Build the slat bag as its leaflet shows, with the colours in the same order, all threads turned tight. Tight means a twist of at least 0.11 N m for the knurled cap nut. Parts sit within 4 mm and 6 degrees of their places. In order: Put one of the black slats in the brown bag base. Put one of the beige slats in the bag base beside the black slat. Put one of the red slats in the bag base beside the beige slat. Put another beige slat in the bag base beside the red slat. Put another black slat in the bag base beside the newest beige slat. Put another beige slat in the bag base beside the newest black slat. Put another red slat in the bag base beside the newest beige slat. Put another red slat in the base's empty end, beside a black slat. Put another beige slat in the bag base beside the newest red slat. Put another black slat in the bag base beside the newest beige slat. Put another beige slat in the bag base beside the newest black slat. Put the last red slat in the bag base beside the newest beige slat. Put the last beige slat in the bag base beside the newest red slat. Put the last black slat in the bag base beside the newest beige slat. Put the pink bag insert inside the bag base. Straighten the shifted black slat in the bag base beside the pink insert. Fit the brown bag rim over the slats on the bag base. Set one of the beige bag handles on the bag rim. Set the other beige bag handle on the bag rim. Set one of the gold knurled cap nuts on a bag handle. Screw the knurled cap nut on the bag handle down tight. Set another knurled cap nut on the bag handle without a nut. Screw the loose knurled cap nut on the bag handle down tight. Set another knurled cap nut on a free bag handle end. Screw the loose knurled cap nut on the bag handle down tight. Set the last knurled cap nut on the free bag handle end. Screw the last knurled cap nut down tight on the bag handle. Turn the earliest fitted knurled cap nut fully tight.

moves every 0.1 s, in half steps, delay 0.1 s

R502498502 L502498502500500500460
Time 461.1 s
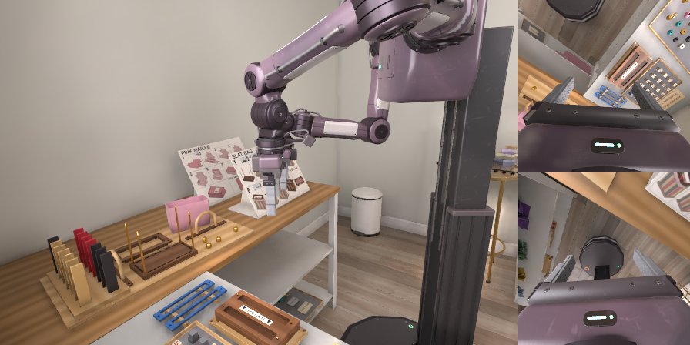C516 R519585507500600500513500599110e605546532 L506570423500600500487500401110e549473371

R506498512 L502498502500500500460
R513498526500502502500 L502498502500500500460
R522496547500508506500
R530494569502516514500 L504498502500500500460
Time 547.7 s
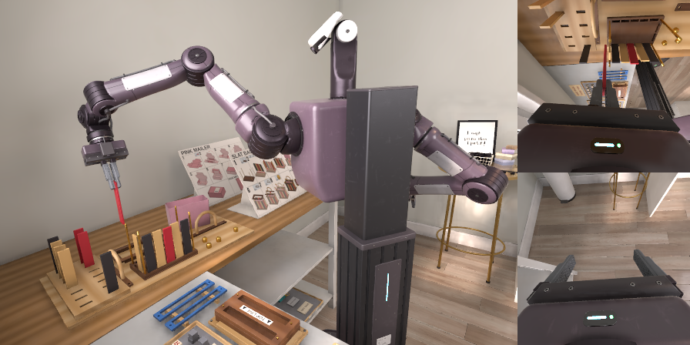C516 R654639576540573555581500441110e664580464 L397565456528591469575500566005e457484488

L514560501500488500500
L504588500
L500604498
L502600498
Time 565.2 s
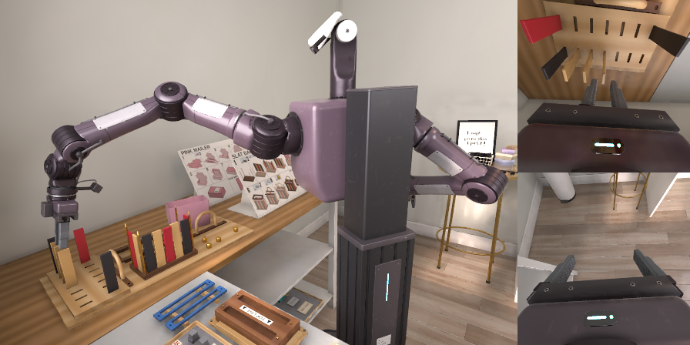C516 R654639576540573555581500441110e663580464 L360598437485598484572500431024e437508479

L502532498
L502526498
L502516498
L502506500
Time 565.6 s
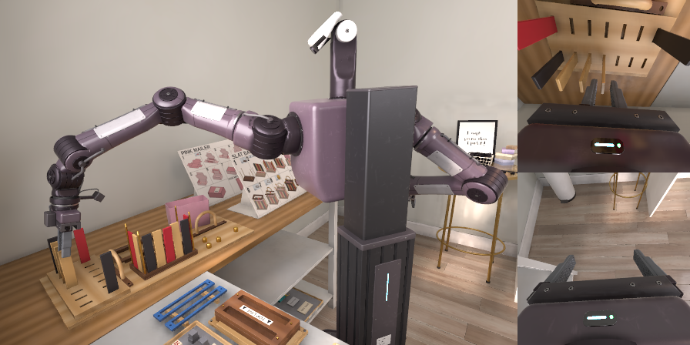C516 R654639576540573555581500441110e664580464 L360605436485598484572500431024e436511479

hold
hold
L502498500500500500476
hold
hold
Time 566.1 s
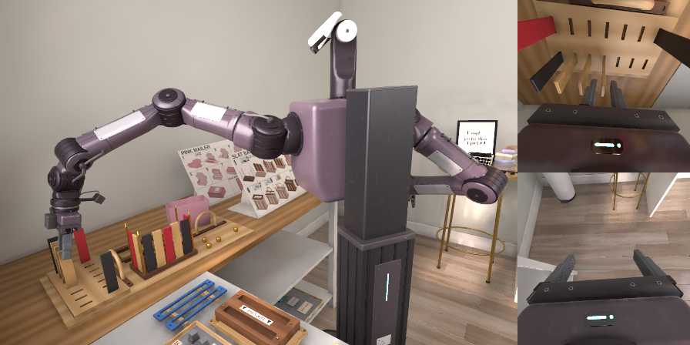C516 R654639576540573555581500441110e663580464 L360606437485598484572500431024e436512479

hold
hold
hold
hold
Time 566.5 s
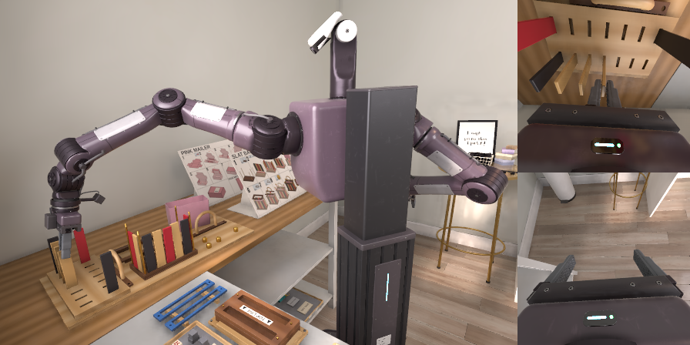C516 R654639576540573555581500441110e663580464 L360606437485598484572500431006e436512479

hold
hold
hold
hold
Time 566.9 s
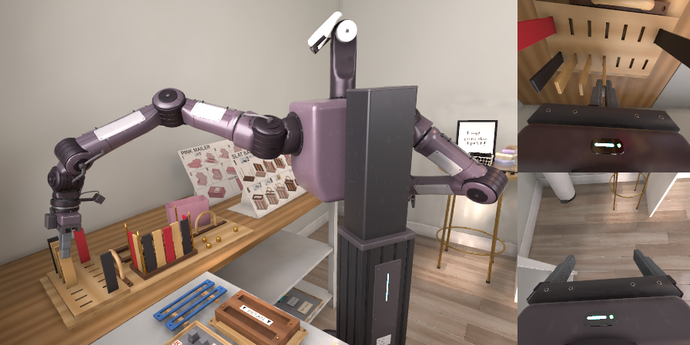C516 R654639576540573555581500441110e664580464 L360606437485598484572500431005e436512479

hold
L504484498
L504468498e508480500
L504446500500496500500e512468500
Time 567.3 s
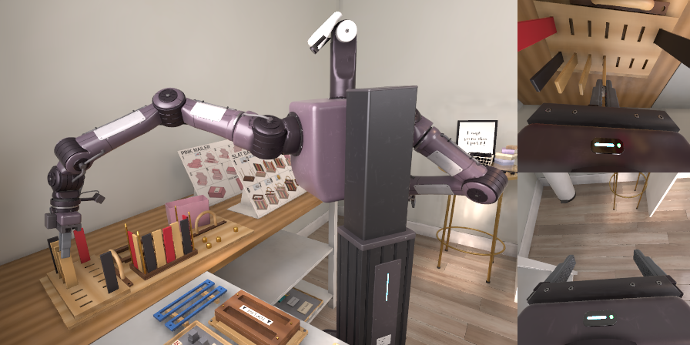C516 R654639576540573555581500441110e664580464 L360605437485598484572500431005e436511479

L508426502500488500500e516460501
L516408509500472500500e526448507
L529400517500458500500e534440511
L541402526500452500500e545436518
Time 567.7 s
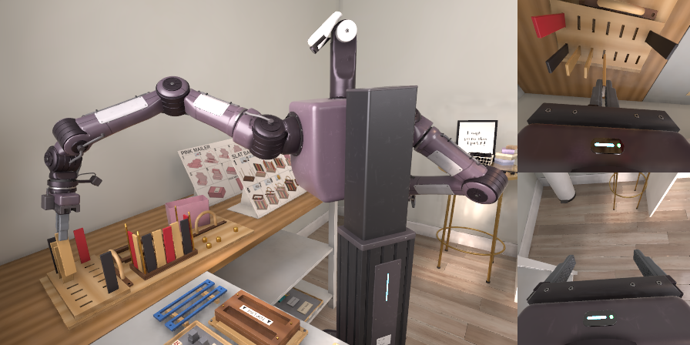C516 R654639576540573555581500441110e663580464 L362590438486597482579500439005e440502480

L553408534500452500500
L568420546500452500500
L578432555500450498500
L588446563500448498500
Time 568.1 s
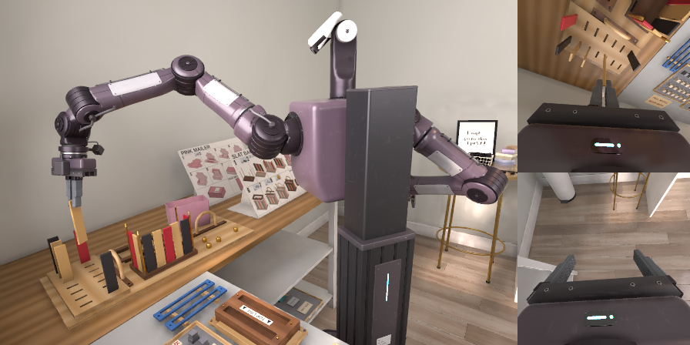C516 R654639576540573555581500441110e664580464 L373570445493597479596501471005e452488486

L595456569500446500500
L599468572500446500500
L601476574502446498500e587456515
L601486576502446498500e584458503
